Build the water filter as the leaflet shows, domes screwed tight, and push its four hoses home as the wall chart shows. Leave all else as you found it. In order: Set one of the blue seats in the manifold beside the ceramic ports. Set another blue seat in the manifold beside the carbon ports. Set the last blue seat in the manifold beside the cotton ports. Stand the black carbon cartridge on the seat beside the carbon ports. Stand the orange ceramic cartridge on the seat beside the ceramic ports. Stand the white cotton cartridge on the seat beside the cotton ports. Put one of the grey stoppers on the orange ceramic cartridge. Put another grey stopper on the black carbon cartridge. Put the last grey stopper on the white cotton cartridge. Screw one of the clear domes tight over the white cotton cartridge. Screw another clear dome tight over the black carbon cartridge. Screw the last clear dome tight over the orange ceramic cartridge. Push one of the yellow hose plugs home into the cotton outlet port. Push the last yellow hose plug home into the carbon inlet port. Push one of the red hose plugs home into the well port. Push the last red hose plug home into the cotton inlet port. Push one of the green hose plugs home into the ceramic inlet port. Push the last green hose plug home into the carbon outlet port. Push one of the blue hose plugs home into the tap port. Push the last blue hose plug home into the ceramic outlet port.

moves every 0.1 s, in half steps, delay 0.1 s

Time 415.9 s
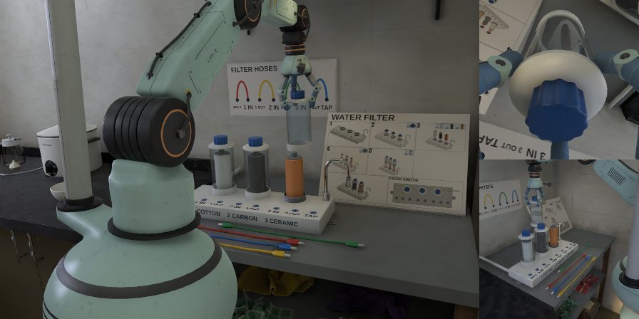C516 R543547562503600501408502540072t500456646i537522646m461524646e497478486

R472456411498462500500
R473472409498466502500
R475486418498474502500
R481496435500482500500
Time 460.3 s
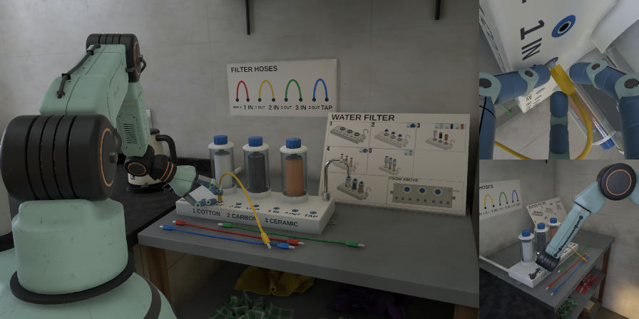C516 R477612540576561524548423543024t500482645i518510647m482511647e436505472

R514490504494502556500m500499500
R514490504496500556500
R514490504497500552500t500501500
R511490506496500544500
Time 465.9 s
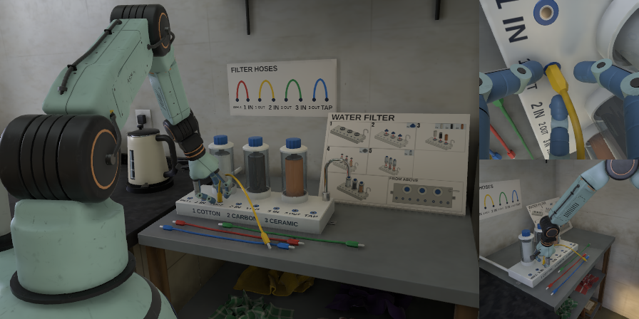C516 R479613541535591520580460545032t500476646i521512647m479513646e452495466

hold
hold
R500500500
R496496497
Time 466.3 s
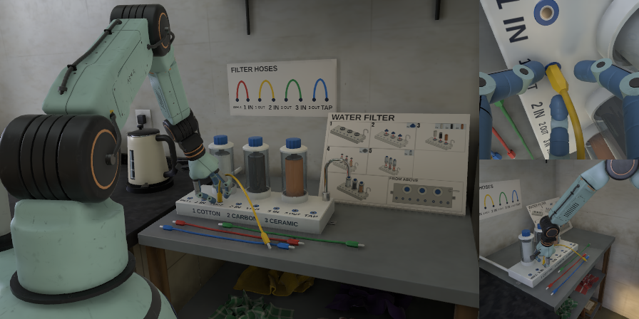C516 R479613541535591520580460545032t500477647i521512647m479512646e452495466

R485478492
R472460482
R464458469494494499500
R468464457488484498500
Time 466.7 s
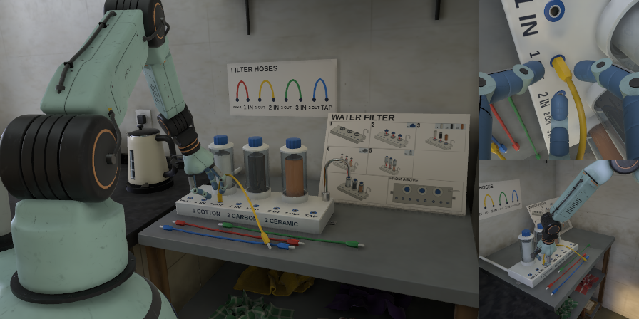C516 R474606537535592519578460547032t500476647i521512647m479512646e449488463

R485464433476470499500
R503462411464456499500
R521466410460448500500
R536472416457446502500
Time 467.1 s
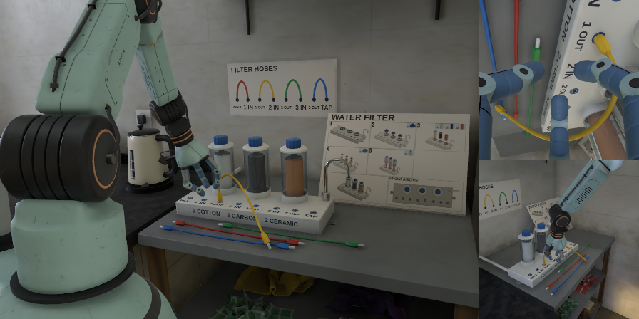C516 R474598520532594509559473576032t500476647i521512647m479512646e450477454

R547478424457444504500
R554486431459442506500
R560494434458440510500
R566500437458440512500
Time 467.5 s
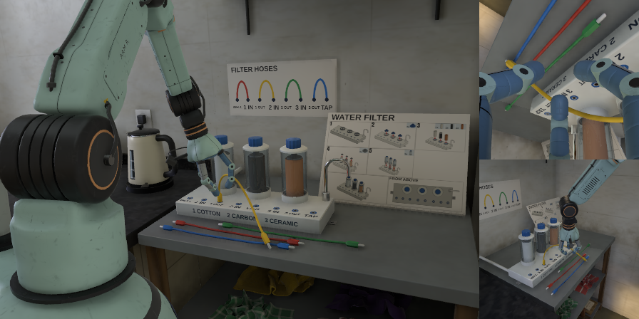C516 R485595504527596493521502598032t500476647i521512647m479512646e456473449

R575512440458440514500
R580530447459438518500
R583552459461440521500
R578566475465446519500
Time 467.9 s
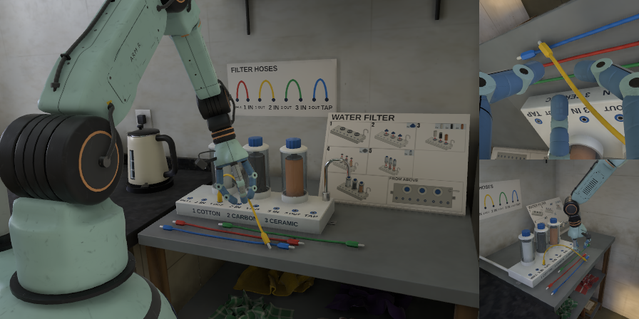C516 R502601492521594475475530592032t500476647i521512647m479512646e467479451

R558566488474460514500
R535556499484476510500
R516532500493488503500
hold
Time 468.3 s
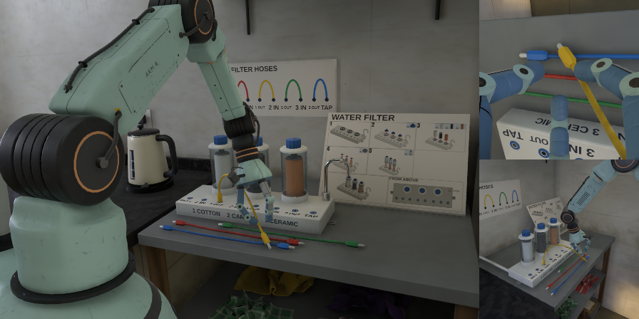C516 R511612490519592466454539580032t500476647i521512647m479512646e474491457

R500500500
R500500500500500500500
hold
hold
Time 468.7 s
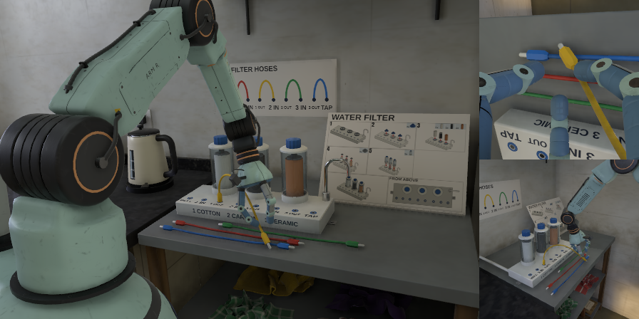C516 R511612490520592466453539579032t500476647i521512647m479512646e474491457

R492508489512516490500t500501500i499499500
R487520480523530479500t500504499i495497498m504497499
R488528482521526481500t500502500i498499500m502499500
R495534491514516488500t500504498i495498498m504497498
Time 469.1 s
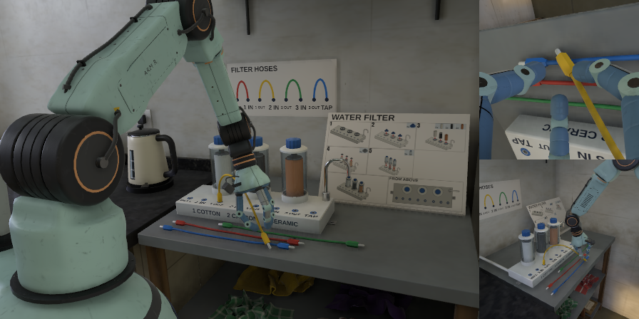C516 R509616488525593474470533589026t500479646i518510646m481511646e473488456

R502536500505508495500t500499501i501501501m500500501
R503532505t500499501
R502520502500500500500t500498501
hold
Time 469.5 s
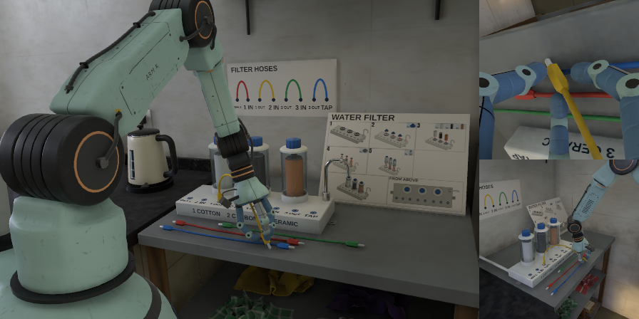C516 R510622488527593475474532591027t500478647i518511647m481511647e474492458

hold
hold
R505502497
R509502495
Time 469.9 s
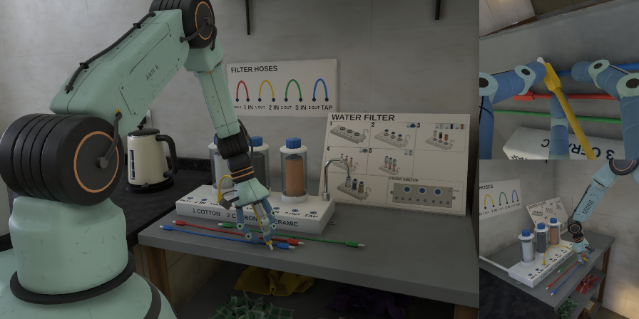C516 R510623488527593475474532591028t500478647i519511647m481511647e474492458

R507500495
hold
hold
hold
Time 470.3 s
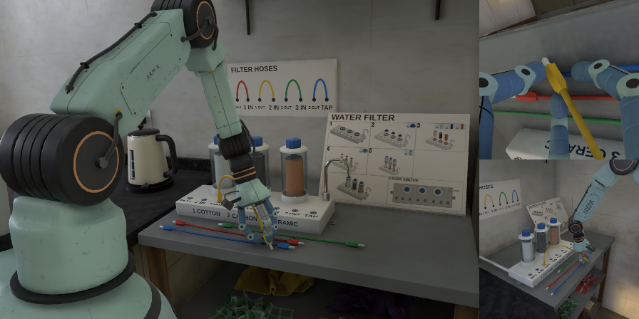C516 R511623487527593475474532591028t500478647i519511647m481511647e475492458

Rt500506500i495497500m505497500
hold
Rt500506500i495497500m505497500
Rt500506500i495497500m505497500
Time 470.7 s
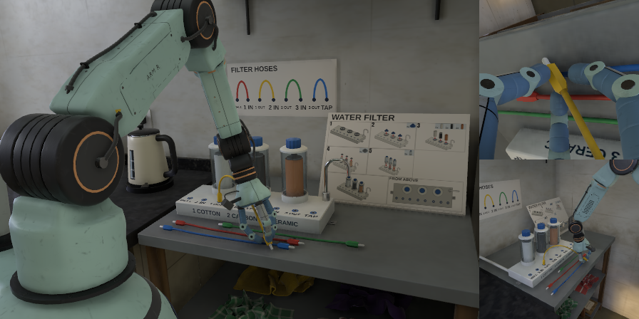C516 R511623487527593475474532591017t500484647i514509647m485508647e475492458

Rt500506500i495497500m505497500
Rt500504499i495497499m505497499
Rt500505497i493495496m508495496
Rt500514492i482489488m518489488
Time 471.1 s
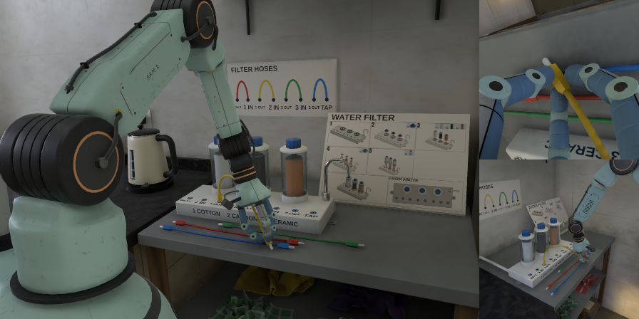C516 R511622487527593475474532591012t500486647i512507648m488507648e475492458

Rt500522487i473485479m527484479
Rt500523486i472485478m528484478
R500492502
R500474502502500500500
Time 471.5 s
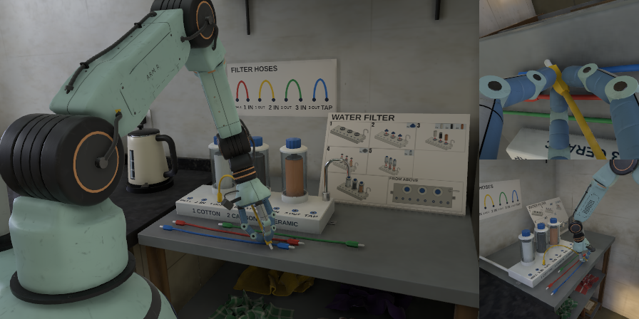C516 R511622487527593475474532591008t500488646i511505646m490506646e474492458

R494458513508502503500t500521487i473486480
R485454532515504506500
R478456551523506509500
R473460565529508512500
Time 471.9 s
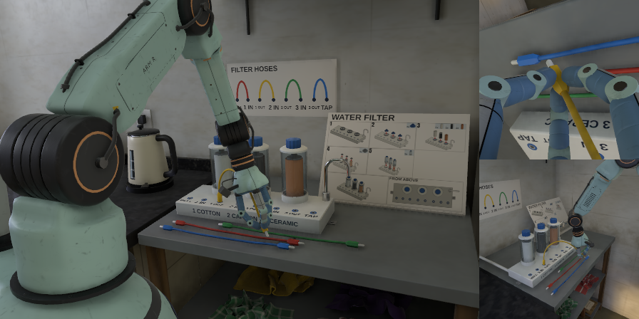C516 R508613494522596484476521595008t500488646i511505646m490506646e472485454

R467464572534510515500
R467468574538510516500
R469474574540510518500
R469478576538510520500
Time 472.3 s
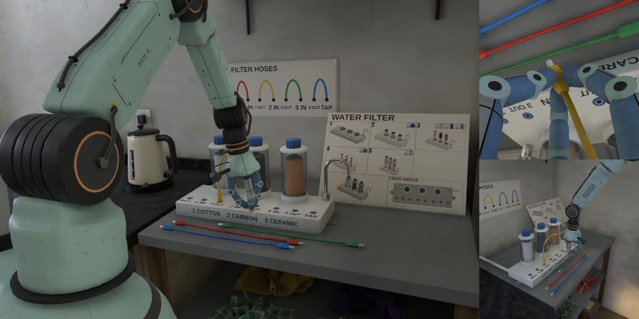C516 R501607508513599506481497598008t500488646i511505646m490506646e471481451

R473484579536510519500
R475492579532510517500
R482502572526508514500i472487480m526484479
R489512561519504511500
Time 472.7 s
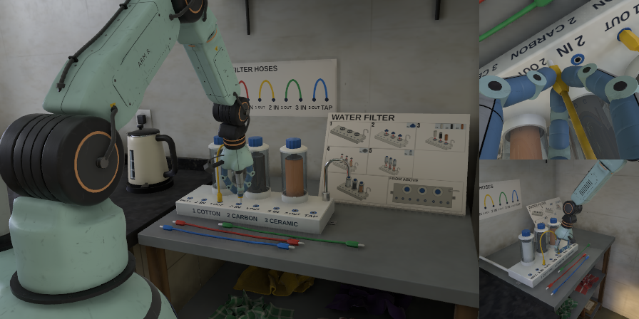C516 R495604526501596529491471595008t500488646i511505646m490506646e470481451

R498514540511502508500
hold
hold
R500502498502500500500
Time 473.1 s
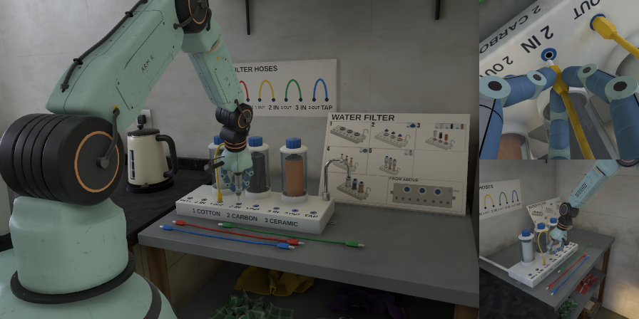C516 R494606533498594535494465593008t500488646i511505646m490506646e472485454

R500502500
hold
hold
R497510504505500497500
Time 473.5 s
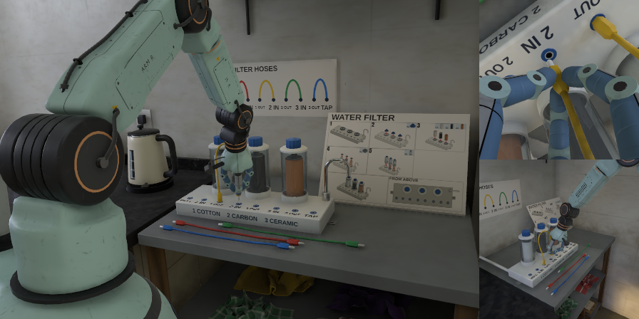C516 R494606533497593536493464593008t500488646i511505646m490506646e472485454

R497520506507500495500
R499518504505500497500i472488480
R502508502
R500506500
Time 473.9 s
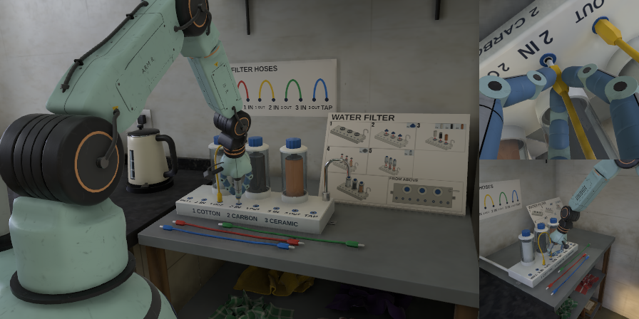C516 R494609534500592539493461592008t500488646i510506646m489506646e472487456

R500508500
R500508500
R500508500
R500508500
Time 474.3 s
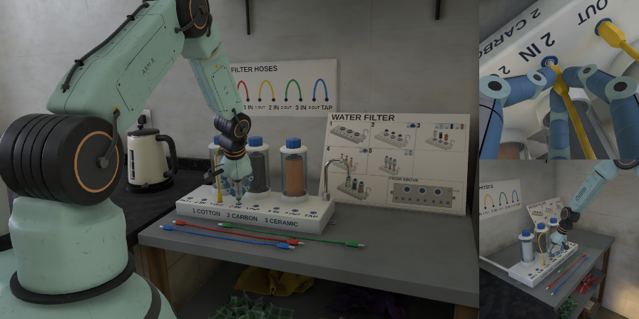C516 R494610534500592539493461592008t500489646i510506646m489506646e472488456

hold
hold
hold
R500514500
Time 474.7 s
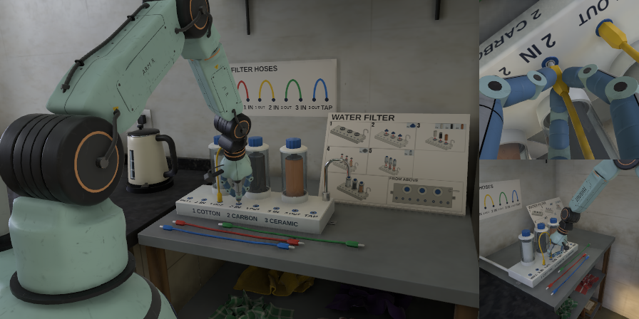C516 R494611534500592539493461592008t500489646i510506646m489506646e472488456

R500522500
R500526502
R500526502
R500532502i474484480m527484479
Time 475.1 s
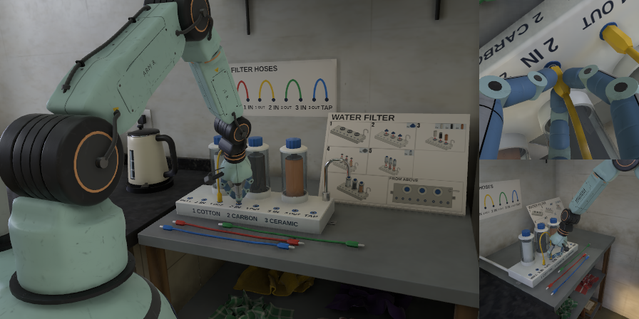C516 R494613534500592540493460591007t500490645i510507645m489507646e472489457

R500536502
R499528504
hold
R499522504
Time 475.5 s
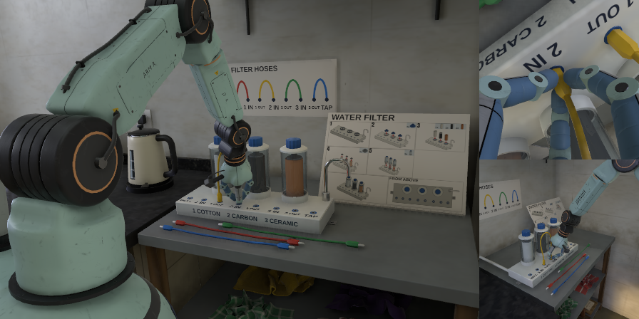C516 R494614533500592540493460591007t500491644i510508645m490508645e473490458

R499516504
R499510504
R499506504
R499506504
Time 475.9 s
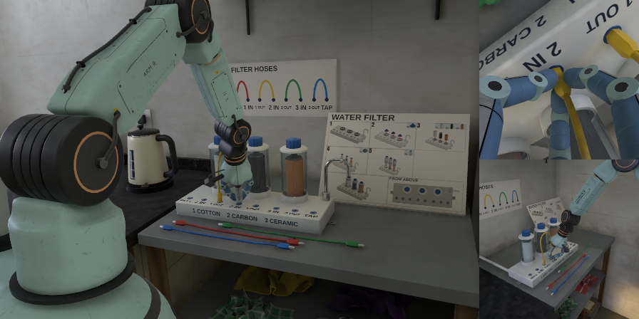C516 R494614533500592539493461592007t500490644i510507645m490507645e473490457

hold
hold
R500502502
R500498502
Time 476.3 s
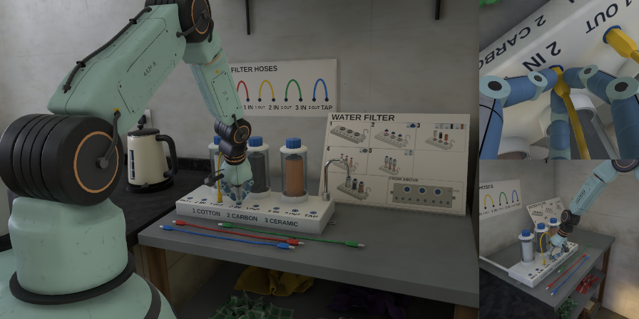C516 R494614533500592539493461592007t500490645i510507645m489507645e472490457

hold
R500498502
hold
hold
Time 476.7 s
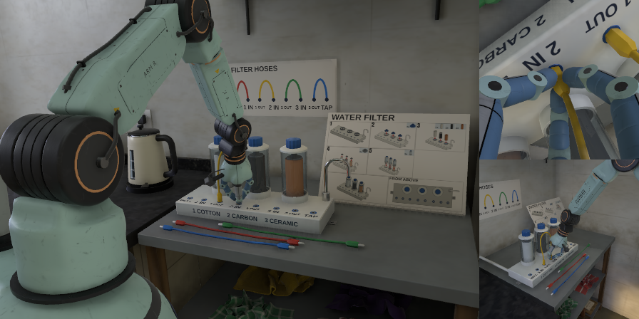C516 R494613533500592539493461592007t500489645i510506646m489506645e472489457

Rt500511494i486492491m514492491
Rt500501500i499500500m501500500
Rt500498500i502501500m498501500
Rt500497500i503502500m497502500
